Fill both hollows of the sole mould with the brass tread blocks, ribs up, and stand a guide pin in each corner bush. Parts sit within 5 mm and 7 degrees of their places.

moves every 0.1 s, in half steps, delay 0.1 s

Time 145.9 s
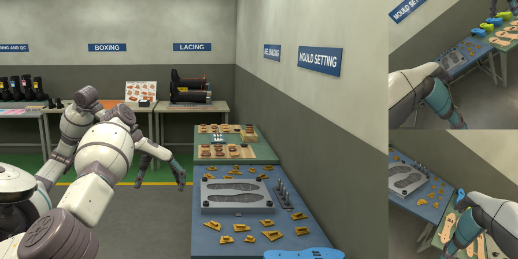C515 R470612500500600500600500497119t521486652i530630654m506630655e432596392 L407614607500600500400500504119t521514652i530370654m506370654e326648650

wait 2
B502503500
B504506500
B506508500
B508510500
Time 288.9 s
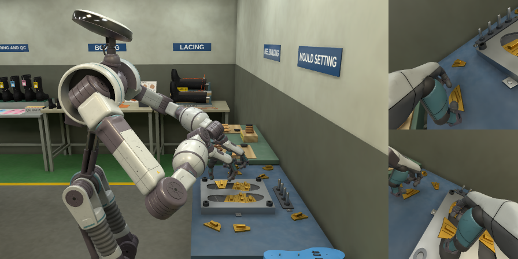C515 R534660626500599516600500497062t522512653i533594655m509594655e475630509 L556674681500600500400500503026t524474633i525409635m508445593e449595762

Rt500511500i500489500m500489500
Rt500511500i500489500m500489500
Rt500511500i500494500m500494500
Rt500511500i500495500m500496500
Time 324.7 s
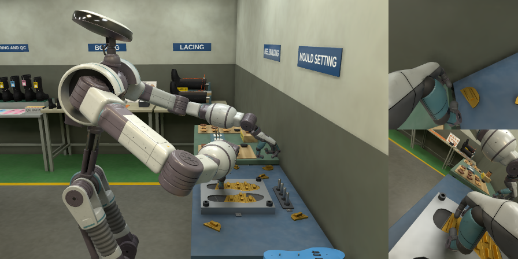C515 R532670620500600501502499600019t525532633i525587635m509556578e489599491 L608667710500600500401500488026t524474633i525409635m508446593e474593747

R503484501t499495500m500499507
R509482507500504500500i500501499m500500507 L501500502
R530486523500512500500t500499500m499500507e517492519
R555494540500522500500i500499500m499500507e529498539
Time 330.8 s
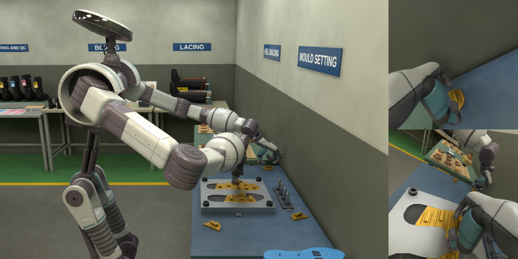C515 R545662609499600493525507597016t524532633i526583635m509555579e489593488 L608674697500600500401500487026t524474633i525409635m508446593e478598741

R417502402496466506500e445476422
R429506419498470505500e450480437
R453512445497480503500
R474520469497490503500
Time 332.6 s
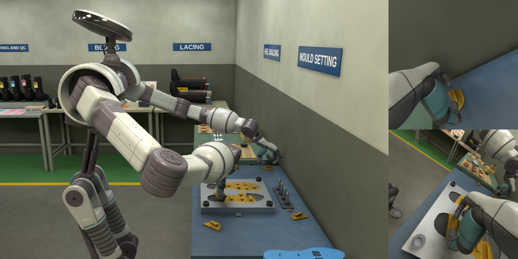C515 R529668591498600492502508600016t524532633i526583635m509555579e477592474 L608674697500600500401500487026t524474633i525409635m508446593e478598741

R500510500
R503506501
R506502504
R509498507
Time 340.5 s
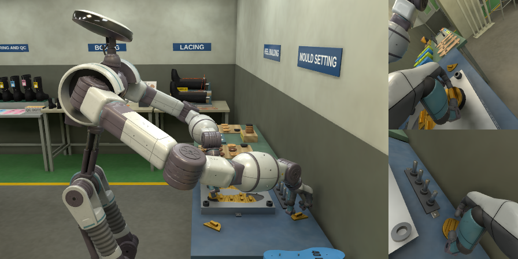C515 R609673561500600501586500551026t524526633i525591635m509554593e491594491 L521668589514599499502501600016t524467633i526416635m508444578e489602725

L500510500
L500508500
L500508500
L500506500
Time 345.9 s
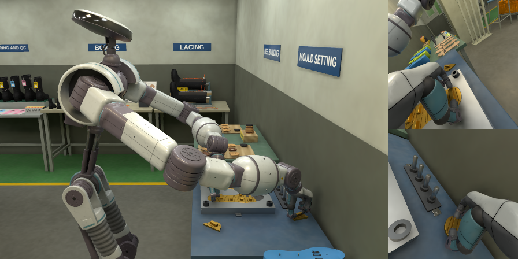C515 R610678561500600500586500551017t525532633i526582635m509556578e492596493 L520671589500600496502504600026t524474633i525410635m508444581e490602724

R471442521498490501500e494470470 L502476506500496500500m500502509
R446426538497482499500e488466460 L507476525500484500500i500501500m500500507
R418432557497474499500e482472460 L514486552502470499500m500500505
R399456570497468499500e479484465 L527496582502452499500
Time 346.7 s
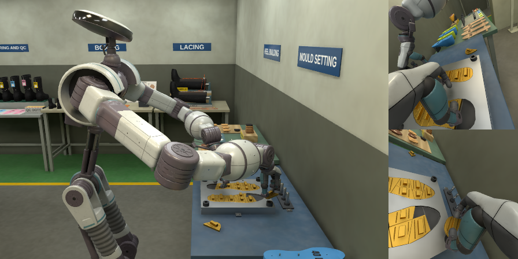C515 R578662584505600496562500578017t525532634i526582635m509556578e485590481 L531667618501600497444503583026t524474633i525410635m508446592e471600746

R394500573498464501500e495506498 L543502621502426499500
R396500573497466499500e499506503 L543500621502426499500
R394504573497466499500e502508506 L544502624502424499500
R394500573499464498500e503508509 L546500624502424499500
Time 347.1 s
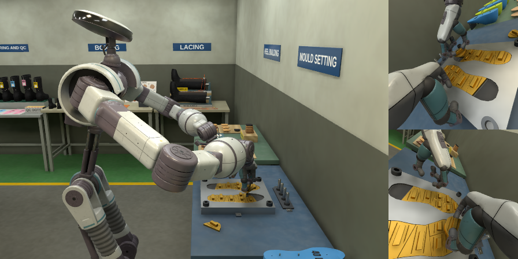C515 R556662599509600495541501591017t525532634i526582635m509556578e485591481 L540667644501600498409502542026t524474633i525410635m508446592e457599756

R394500573499464498500e507510514 L545502622503426501500
R396500573499466498500e511510519 L545500622504426501500
R396500573499466498500e515512524 L545502622504424501500
R408502564499470498500e513514525 L545500622502424499500
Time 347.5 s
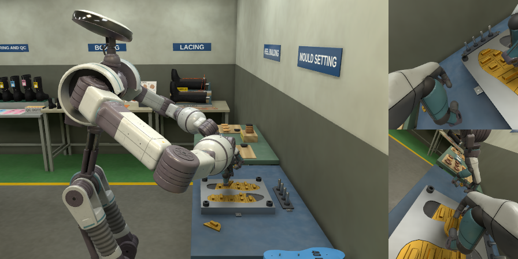C515 R534662614513599497516501599017t525532634i526582635m509556578e486593484 L549667669501600499401501489026t524474633i525410635m508446592e451599759

R426506554499474498500i502483492e512514523 L545502622503426501500
R449512537502482499500e509512518 L543502614503430501500
R474516518 L538506601503438501500
R491514505501498502500 L529508575503454501500
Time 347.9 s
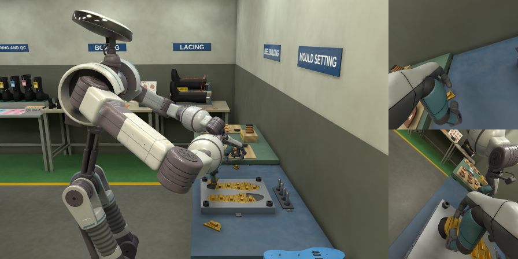C515 R523664623514599499504500600017t525532634i526582635m509556578e488596488 L558667694500600499419500442026t524474633i525410635m508446592e451600758

R498508501 L517510543503472501500
L506510517
L499508504502496499500
hold
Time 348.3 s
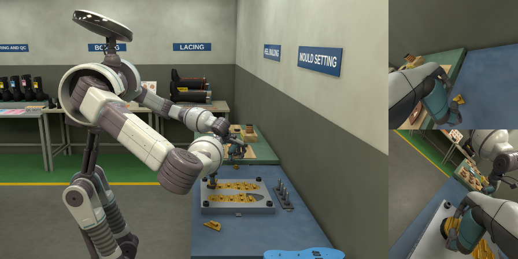C515 R522665623514599499503501600017t525532634i526582635m509556578e488597488 L560669700500600499427500432026t524474633i525410635m508446592e452601757

hold
hold
Lt500501502i499498503
Lt501507511i498489513
L500500500t500521519i497475519
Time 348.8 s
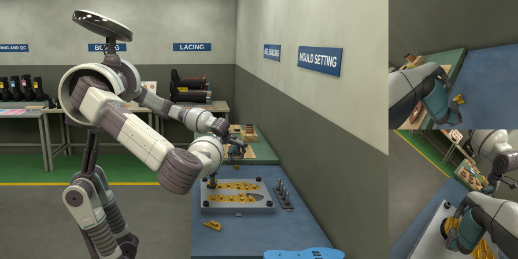C515 R522665623514599499503501600017t525532634i526582635m509556578e488597488 L560669699501600500427500432030t524476637i524406640m508446592e452601757

Lt501531517i498468513
Lt499529507i499475503
Lt497517500
Lt497508498
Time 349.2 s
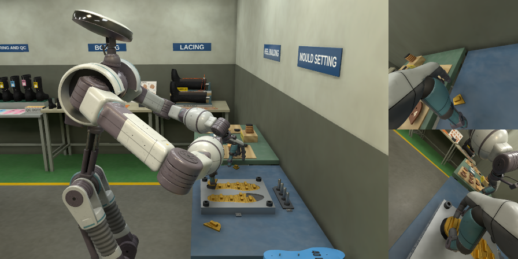C515 R522665623514599499503501600017t525532634i526582635m509556578e488597488 L560669699500600500427500432080t524510653i521372653m508446592e452601757

Lt498504499
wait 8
Lt499493501i500510502
R497502499499498496500 L500502500t499489501i500513502
R497506499 Lt499487501i500515502
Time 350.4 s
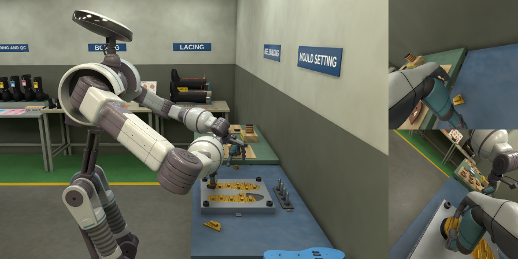C515 R522665623514599499503501600017t525532634i526582635m509556578e488597488 L560669699500600500427500432078t521510653i521377654m508446592e452601757

R498510501t501516494i504483491 L500502500t500489500i500512500
R500510500 Lt500489500i500511500
R500510500 Lt500489500i500510500
R500510500499500498500 Lt500489500i500510500
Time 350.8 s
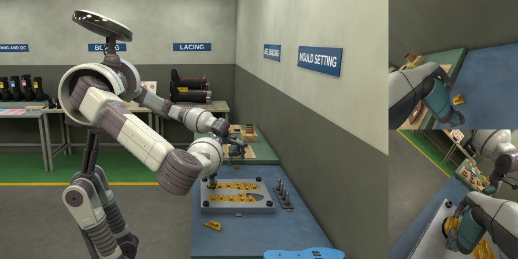C515 R522668622515599498502501600017t525532634i527582635m509556578e487598489 L560669700500600500427500432055t521495653i521393654m508446592e452602757

R500508500 Lt500489500i500511500
R498506501 Lt500489500i500511500
R496502501 Lt500490500i501511500
R494500502 Lt500490500i501511500
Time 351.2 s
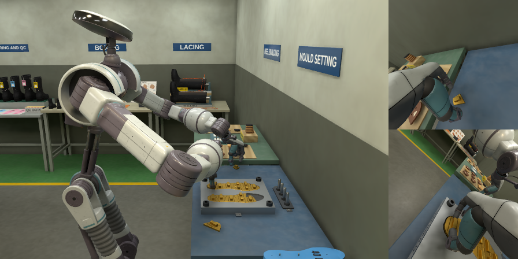C515 R522670623516599498502501600017t525532633i528582635m509556578e487599489 L560669699500600500427500432034t521481653i521407655m508446592e452602757

R494498502 Lt500491500i501511500
R496498501501500502500 Lt500491500i501511500
R498500501503500508500 Lt500490500i500505500
R500502500505500513500 Lt501490500i501504500
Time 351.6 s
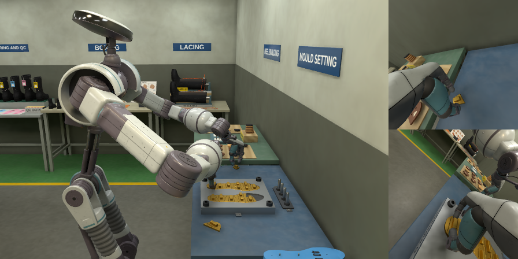C515 R521670623515599499503501600017t524532633i528582635m509556578e487599489 L561669699500600500427500432016t521470653i523420655m509446592e452602757

R502502499503500516500 Lt501497499i501505499
R502502499503500514500 Lt500501500i500500501
R503504501502500512500 Lt500499500i500500501
R501506502503500509500 Lt500497500i500499500
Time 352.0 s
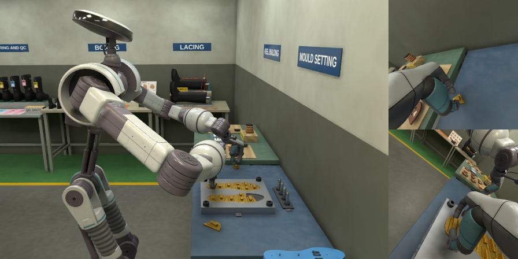C515 R521670623505600501503499600017t524532634i528582635m509556578e488598489 L560669699500600500427500432010t522465653i524422655m509446592e452602757

R500504500 Lt500497500i500504499
R500504500 Lt501489497i502513496m500500498
Lt500499500i500499500m500500501
hold
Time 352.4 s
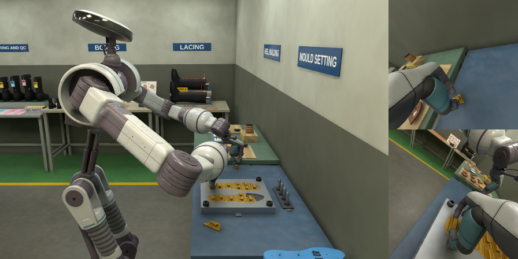C515 R522671623502600502503498600017t525532634i528582635m509556578e487599489 L560669699500600500427500432000t522458652i525430653m509446591e452602757

Li499493502
hold
L500502500
L499504503501500502500
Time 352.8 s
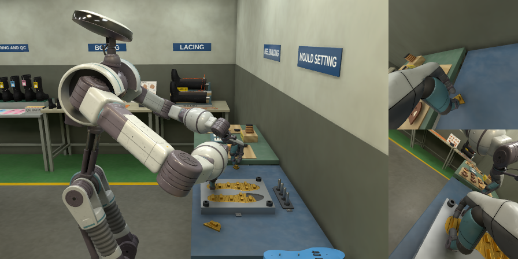C515 R522671623502600502503498600017t525532634i528582635m509556578e488599490 L561669699500600500427500432006t522461653i524423655m509446593e452602757

L499508503
L501510502
Rt502516494i501483491 L500512500
L500512500
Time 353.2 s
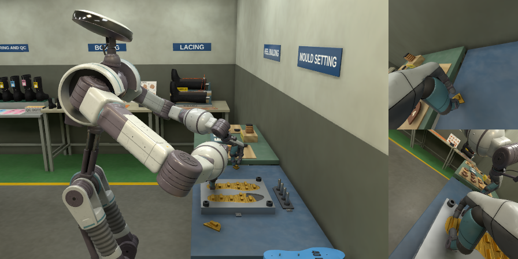C515 R522671623502600502503498600017t525532634i528582635m509556578e488599490 L560671700500600500427500432006t522461653i524423655m509446593e452602757

R500500500 L500512500
L500512500
L500510500
hold
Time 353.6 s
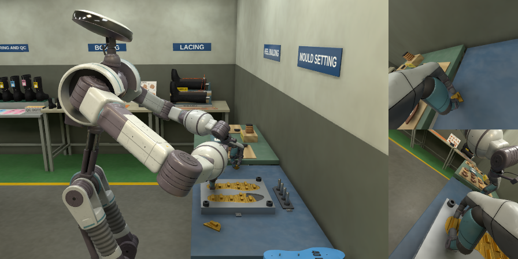C515 R522671623502600502503498600017t525532634i526582635m509556578e488599490 L560674700499600500427500432006t522461653i524423655m509446593e452603756

hold
Lt500499500i500502500
L500500500t499496500i500505500
L500502500i500505500
Lt500496500i501506500
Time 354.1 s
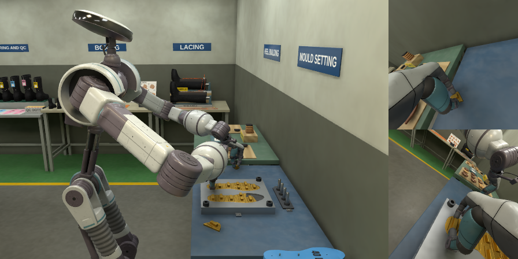C515 R522671623502600502503498600017t525532634i526582635m509556578e488599490 L560674700500600500427500432001t521458653i524427655m509446593e452603756

Lt501499500i501506500
Li500502499
Lt501495499i501505498m500500498
Lt501489497i502509496m500501496
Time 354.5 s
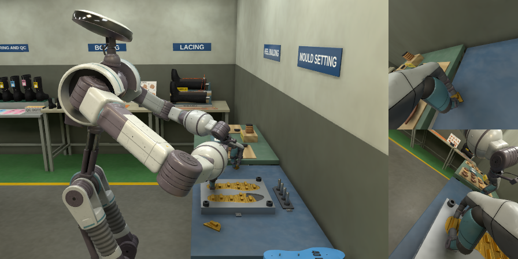C515 R522671623502600502503498600017t525532634i526582635m509556578e488599490 L560674700500600500427500432000t522458653i524429655m509446593e452603756

Lt501487496i502512496
Lm500500496
Li502513496m500500496
Lm500500496
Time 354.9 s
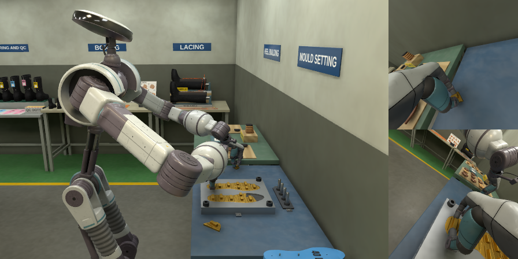C515 R522671623502600502503498600017t525532634i526582635m509556578e488599490 L560674700500600500427500432000t521456653i524429655m509446588e452603756

Lm500500496
Rt501512496i503487494
Rt500504499i501495498 Lm500500496
R500498500t500499500i499500500
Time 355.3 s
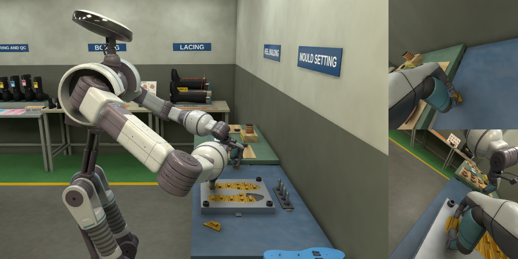C515 R522671623502600502503498600017t525532634i526583635m509556578e488599490 L560674700500600500427500432000t521457653i525430655m509446583e452603756

Ri499501500 Lm500499497
Rt500499500
Rt500499500i500500499
R500498500t500496500i500502499 Lm500499498
R500490500t500494499i499506499m500499504 L501492496500502500500
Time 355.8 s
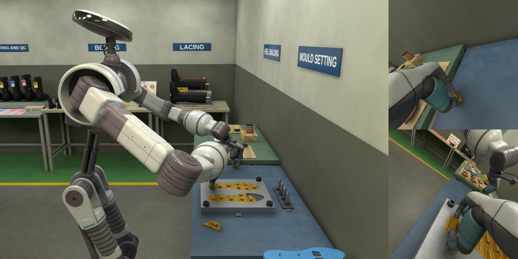C515 R521671623502600502503498600021t525529634i525585635m509556578e488599490 L560674700500600500427500432000t521457653i525430655m509445580e452603756

R501482497500498500500i499507500m500500507 L500480487502504499500
R501472485500496500500t499499500i499504501m500501509 L501456461503508501500e521490493
R499470468498492501500t499501500m500500508 L503438431504512501500e538494482
R499478437498484501500i500499500m500499506 L504434397507518502500e551506465
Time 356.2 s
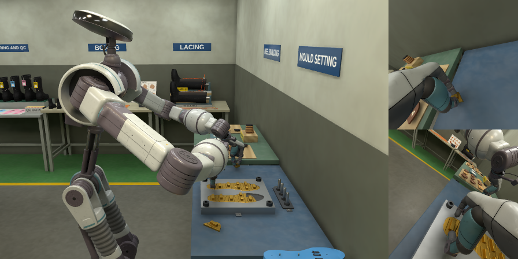C515 R522666620502600502500498600028t524525634i525591635m509555588e487595487 L561666692500600502423501436000t521457653i525430655m509445579e456602754

R495494408499476503500m500499505 L500452375508522504500e562520448
R499498388501470502500 L505468365509524501500e566526436
R498502380501468502500 L504490363509524501500e566532428
R497500378499468503500 L502500363506524500500e562532425
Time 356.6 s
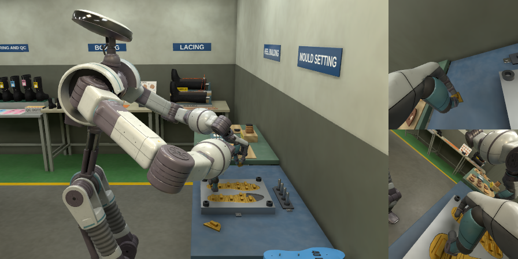C515 R521665598502600502480498598026t524526633i525590635m509554593e479589474 L561659665500600508413504450000t521457653i525430655m509445579e469607742

R498500380499468503500 L503500365506524500500e561528421
R498500380497468503500 L501500366508524499500e560524417
R497500378496468501500 L503500365508526499500e558520414
R496502376498468501500 L503500365508526497500e553516411
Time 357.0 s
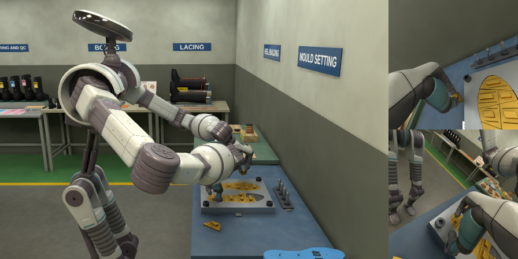C515 R520665573501600501458499591026t524526633i525590635m509554593e470584464 L562659637502599514406507467000t521457653i525430655m509445579e482613724

R497508378499468503500 L501500366506524498500e550514408
R497524391497472503500 L501500364506524498500e549510406
R497540408496476501500 L501504370506524498500e544508408
R499540437496482501500 L502502391505520496500e535504420
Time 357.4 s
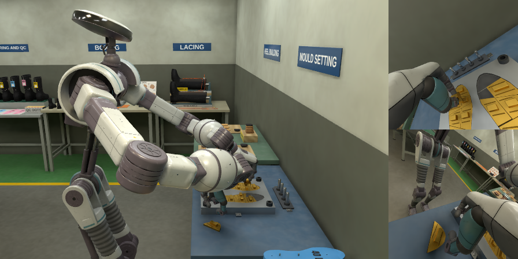C515 R520670550500600501440499580026t524526633i525590635m509554593e463581458 L562660609506598518402509484000t521457653i525430655m509445579e493615704

R501526466498490501500 L502500415503516497500
R500516489 L500510451502510499500
L499516479
L501510496499502498500t502488497i501512496
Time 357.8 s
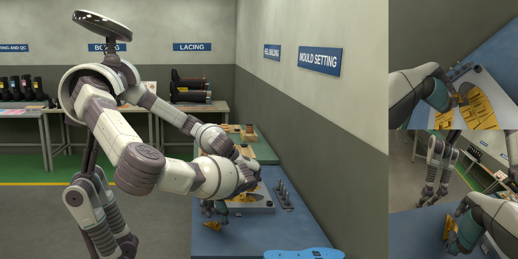C515 R520673545500600501437499577026t524526633i525590635m509554593e462582458 L563661596509598520401511492000t521457653i525430655m509445579e496616695

hold
hold
hold
hold
L501504502
